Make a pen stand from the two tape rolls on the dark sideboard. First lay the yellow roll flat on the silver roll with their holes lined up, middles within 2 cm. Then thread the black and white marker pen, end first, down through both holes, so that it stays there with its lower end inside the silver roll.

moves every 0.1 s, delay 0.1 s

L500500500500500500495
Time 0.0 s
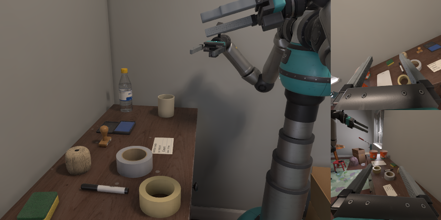C521 R533534505450506414414498550080e613576550 L517504396405529515525537590080e596548366

L498510498500501498500
L494527495501502495491
L490541492502502492500
L488549490502502490493
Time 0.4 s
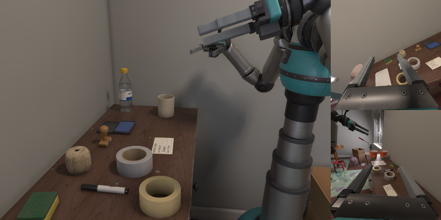C521 R533534505450506414414498550080e613576550 L515514394408535517529534589069e599554369

L488552490502503489500
L488554489501504489494
L488553489501503489500
L488552490502503489493
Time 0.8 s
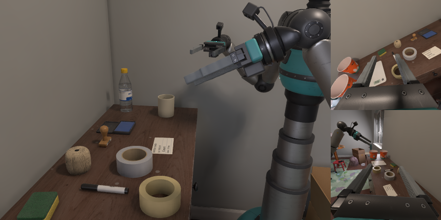C521 R533534505450506414414498550080e613576550 L508540388417550523540525588051e604560373

L488552491502503490500
L487553491502503489500
L487552491501503489500
L487551492501503490500
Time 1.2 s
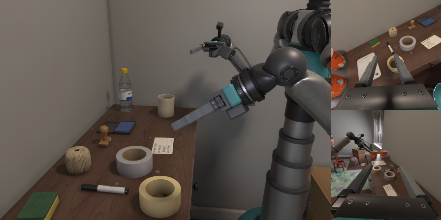C521 R533534505450506414414498550080e613576550 L503560385426561528546517587049e604561374

L487552493502503490500
L487551494502503489500
L486550495502503490500
L486550497501503490500e477501505
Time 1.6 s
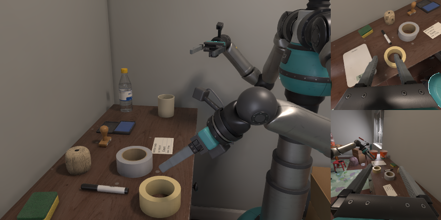C521 R533534505449506414414498551080e613576550 L497583382438571533553506585049e598560374

L487543499501502492500
L490531502501501494500
L495518502
L498507501500500499500
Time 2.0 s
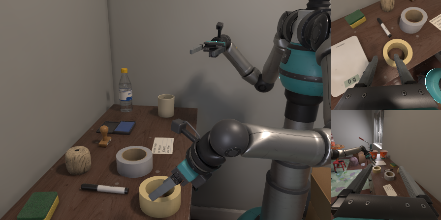C521 R533534505449506414414498551080e613576550 L492597382445576536555500584049e591561377

hold
hold
L499501500
L491508505
L484517510
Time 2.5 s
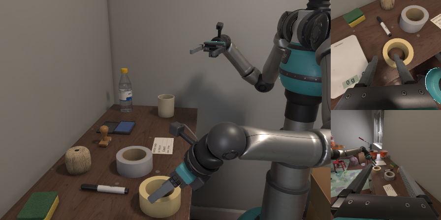C521 R533533505450506414414498550080e613576550 L491599383445576536555500584049e589561378

L484522511499500500500
L489522508
L493517505
L495511503
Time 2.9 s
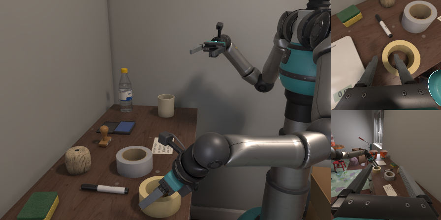C521 R533534505450506414414498550080e613576550 L486607387446576535555500584049e584563382

L498506502
hold
hold
L500500500500500500460
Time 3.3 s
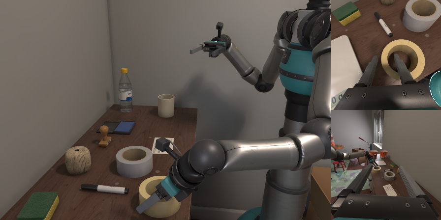C521 R533534505450506414414498550080e613576550 L485609387445576535555501584049e583563383

L500500500500500500460
L500500500500500500460
L500500500500500500466
hold
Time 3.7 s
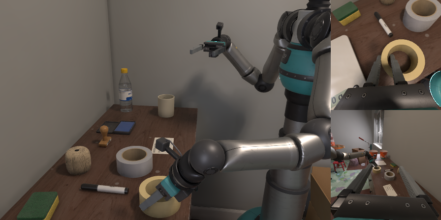C521 R533534505450506414414498550080e613576550 L485609387445576535555501584022e583563383

hold
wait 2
L500490500
L499479501
L496467505e497495496
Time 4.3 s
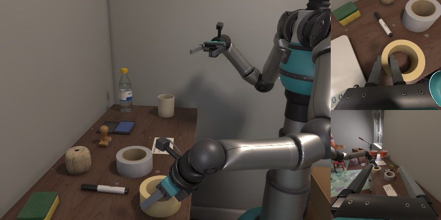C521 R533534505450506414414498550080e613576550 L485607387445576535555501584022e584562381

L493461513501499500500
L487465525501498500500
L482474534500497500500
L479486541500497500500
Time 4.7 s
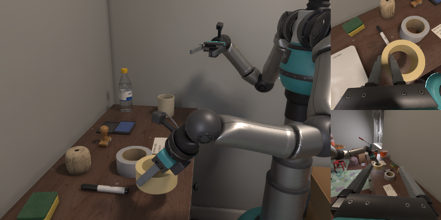C521 R533533505450506414414498550080e613576550 L480591397445576533552501585021e579561382

L479495543
L479499545501498500500e478506525
L478501544e478506528
L480503541500498500500
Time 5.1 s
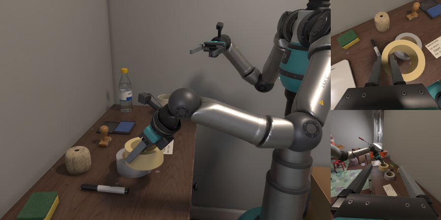C521 R533534505449506414414498551080e613576550 L472590414444576532550500587021e569563392

L483505536500498501500
L488505527
L492504518
L496503508
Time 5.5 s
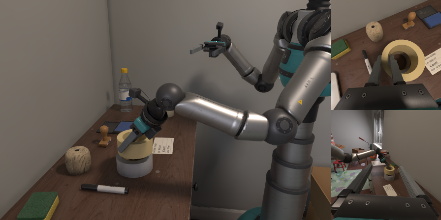C521 R533534505449506414414498551080e613576550 L465592428443576531548501588021e564563400

hold
hold
hold
L500503499
L500507500500499499500
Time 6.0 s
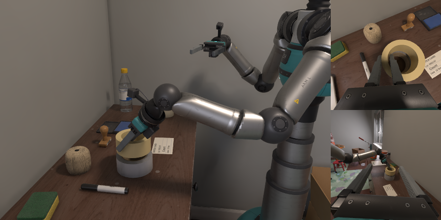C521 R533534505450506414414498550080e613576550 L464593429443576531548501588021e564563401

L500510500
L500508500
L501506500
L500504501
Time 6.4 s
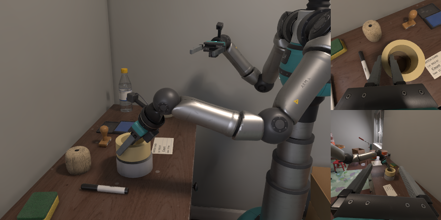C521 R533534505450506414414498550080e613576550 L464597429443576530547500588021e564564401

L500502500
L500500500
hold
hold
L500500500500500500527
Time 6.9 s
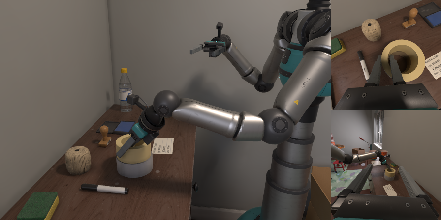C521 R533534505450506414414498550080e613576550 L464597429443576530547500588021e564564401

hold
hold
hold
hold
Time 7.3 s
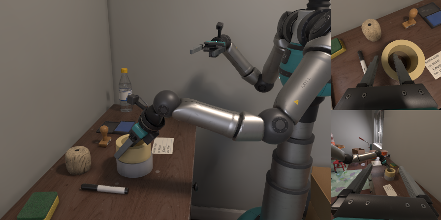C521 R533534505450506414414498550080e613576550 L464597429443576531547500588048e564564401

hold
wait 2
L505490498
L510477494500499500497
L516466485500496501500e510500486
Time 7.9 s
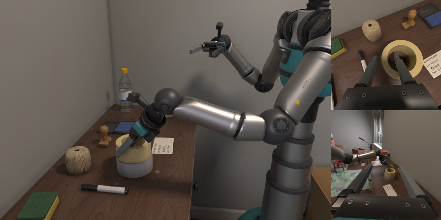C521 R533534505450506414414498550080e613576550 L466593428443576530547500588047e566564399

L518465477501492501495e514500484
L514484464501488501500e518502483
L508510455500486501500e521506487
L504531458500486501500
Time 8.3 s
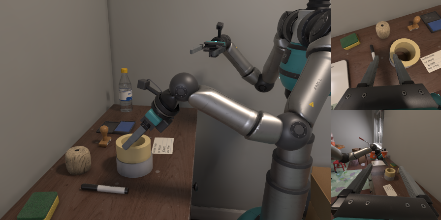C521 R533534505450506414414498550080e613576550 L472586413437575521532500595042e573565393

L500540468501486501500
L496536482500489501500
L494528493500493501500
L496515498
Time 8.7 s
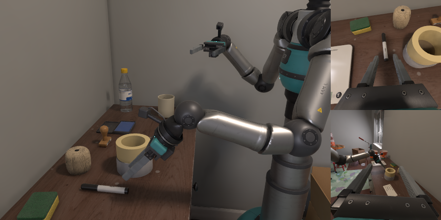C521 R533534505450506414414498550080e613576550 L471601404433574511516500599042e578569395

L499505500
hold
hold
hold
L495509501500499500500
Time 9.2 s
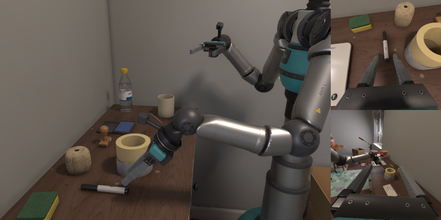C521 R533533505450506414414498550080e613576550 L470602404433573511516500599042e578569395

L491518502499498500500
L490522502
L491519502
L494514501
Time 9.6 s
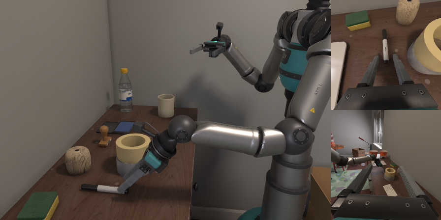C521 R533534505450506414414498550080e613576550 L466611405433574509514501599042e574570399

L496509501
hold
L500502500
hold
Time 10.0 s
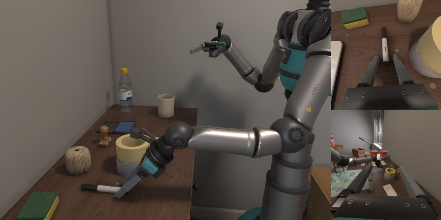C521 R533534505450506414414498550080e613576550 L465613405433574509514501599042e573569400

L500500500500500500460
L500500500500500500460
L500500500500500500460
hold
hold
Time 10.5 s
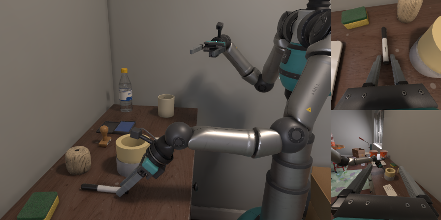C521 R533534505450506414414498550080e613576550 L465613405433574509514501599017e573569400

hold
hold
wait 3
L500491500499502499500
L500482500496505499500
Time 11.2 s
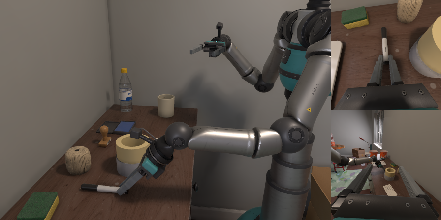C521 R533534505450506414414498550080e613576550 L465613405433574509514501599016e573569399

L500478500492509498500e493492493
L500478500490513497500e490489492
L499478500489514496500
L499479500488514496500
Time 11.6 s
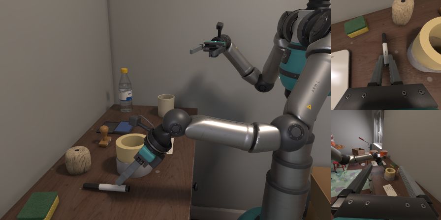C521 R533533505450506414414498550080e613576549 L465602405438578509532514594001e570565395

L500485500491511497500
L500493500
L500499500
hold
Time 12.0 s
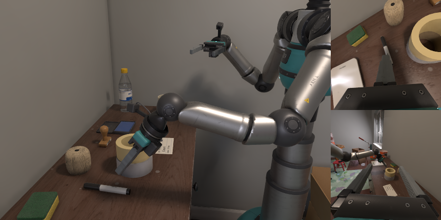C521 R533534505450506414414498550080e613576549 L465598405441580509541521589000e567562394

L502501499502498501520
L506502498506495502500
L509504498510491502539
L511506498513488503500
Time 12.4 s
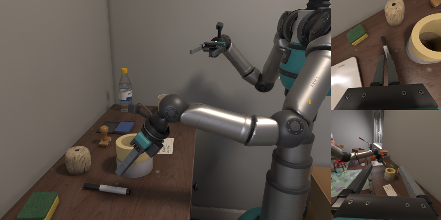C521 R533534505450506414414498550080e613576549 L467599405439579510536516592017e571564393

L511507498513489503500
L509508498510492502500
L506508499506495501500
hold
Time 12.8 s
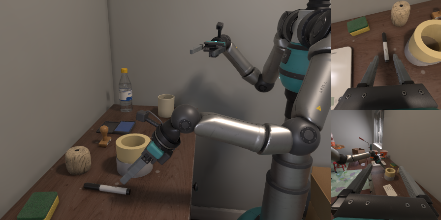C521 R533533505450506414414498550080e613576549 L471602404435574514522501597042e578568393

L500501500500499501500
hold
L500500500500500500500
L498504500
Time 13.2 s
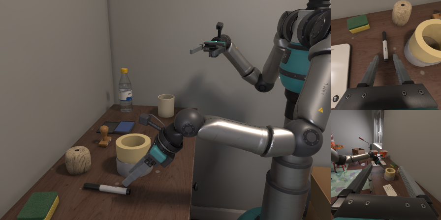C521 R533534505450506414414498550080e613576549 L471602404434574514521500598042e578568393

L494514500
L492520501500499499500
L492521502
L493518502500500500500
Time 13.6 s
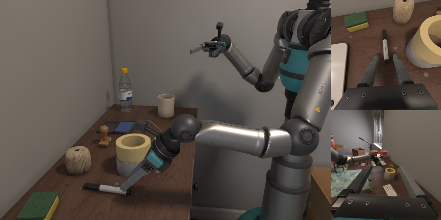C521 R533534505450506414414498550080e613576549 L469609404434574514520500598042e576569396

L495512501
L497507501
hold
hold
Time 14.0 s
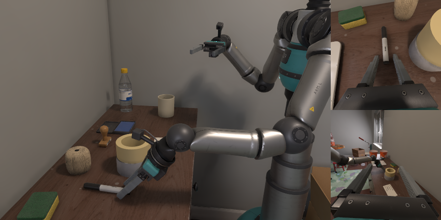C521 R533534505450506414414498550080e613576549 L467613405434574514520500598042e574569398

L500500500500500500460
L500500500500500500460
L500500500500500500463
hold
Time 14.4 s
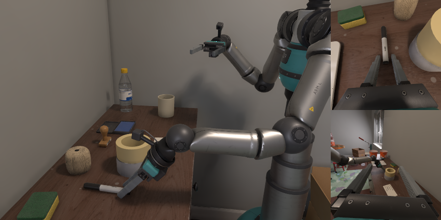C521 R533534505450506414414498550080e613576549 L467613405434574514520500598023e574569398

hold
hold
hold
hold
L500491500498502500500
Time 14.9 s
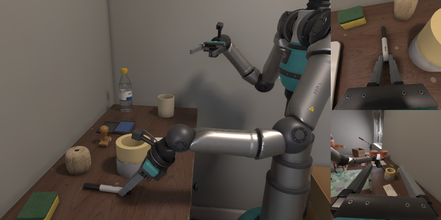C521 R533534505450506414414498550080e613576549 L467613405435574514521500598016e574569398

L500482500496505499500
L499478500493509498500
L499479500490512497500
L499478500488514497500e488488493
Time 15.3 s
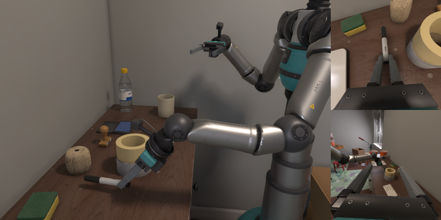C521 R533534505450506414414498550080e613576549 L467605405438577513532509594016e571565394

L500478500488514497500
L500478501488515496500
L500479501488515496500
L500479501488514497500
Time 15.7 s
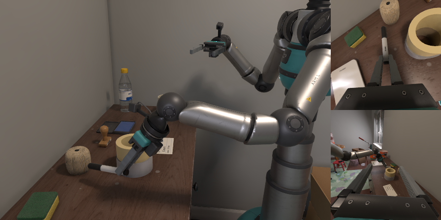C521 R533534505450506414414498550080e613576549 L467596405445583511553524582016e566559391

L500479501489514497500
L499478501489514497500
L499479502488514497500
L500479502488514497500
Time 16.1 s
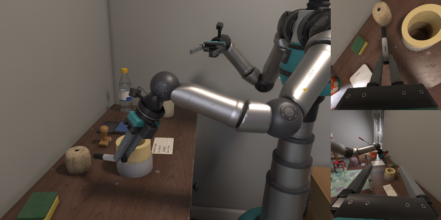C521 R533534505450506414414498550080e613576549 L467586406451587507569535563016e561552389

L500478502488514496500
L499478502488514496500
L499479502488514497500
L500479503488515497500
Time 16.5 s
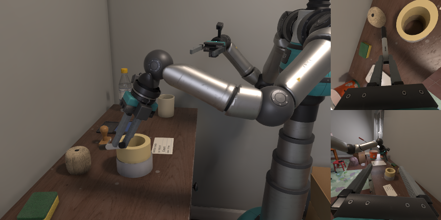C521 R533534505450506414414498550080e613576549 L467577406456590500582540540016e555545390

L500479504488514497500e488488506
L499479504489514497500
L499479505488514496500
L500479505488514496500
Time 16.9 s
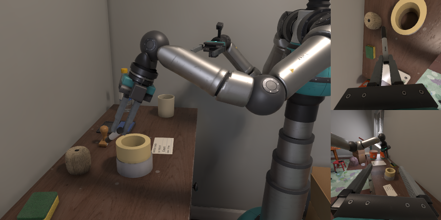C521 R533534505450506414414498550080e613576550 L467567408460591492591540510016e550539392

L500480506488514497500e491482502
L499480507488514497500e492478500
L499479507489514497500e491477501
L500481509489514497500e492482504
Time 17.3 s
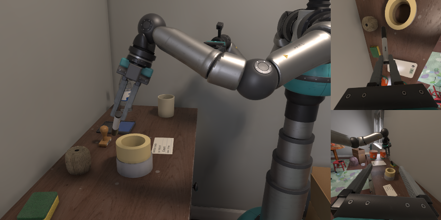C521 R533534505450506414414498550080e613576550 L467559411462591484592536486016e546530393

L500482511488514497500e492482506
L499484515488515497500e491481508
L499487517488514496500e491483511
L499492518488514497500e492486511
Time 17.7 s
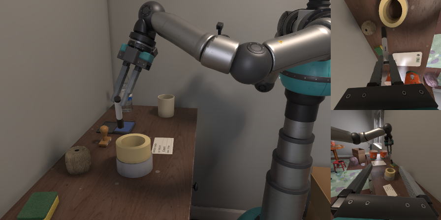C521 R533534505450506414414498550080e613576549 L466552417462589476588527461016e542522397

L499497520488514497500e493490512
L500503520488514497500
L499507520488514497500
L499510519488514497500e495497512
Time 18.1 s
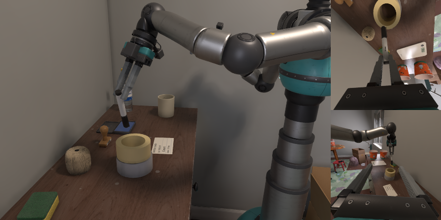C521 R533534505450506414414498550080e613576550 L466553425460586468578514439016e539520402

L499511517489514497500e496494509
L500511513491512497500
L500509511493510497500
L500506506495506499500
